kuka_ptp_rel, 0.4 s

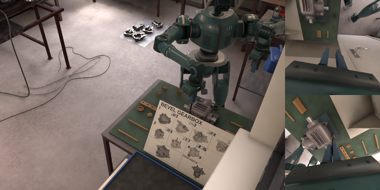R joints 106 28 -100 64 -76 94 -1, 577 -203 1094, -1 -1 -100, 58 -81 0, 5. L joints 124 14 -99 56 -62 107 -91, 523 99 1258, 0 0 -100, -70 71 0, 22. Torso joints 426. Base. Camera 1645 -454 2157, -72 -1 -69, 0 100 -1

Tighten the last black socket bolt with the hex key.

R: PTP_REL {A1 2.48, A2 -3.48, A3 0.60, A4 1.86, A5 2.08, A6 1.40, A7 20.80}
R: GRIP(0.0)
L: PTP_REL {A1 0.01, A2 -0.07, A3 0.00, A4 -0.06, A5 0.00, A6 0.02, A7 0.01}
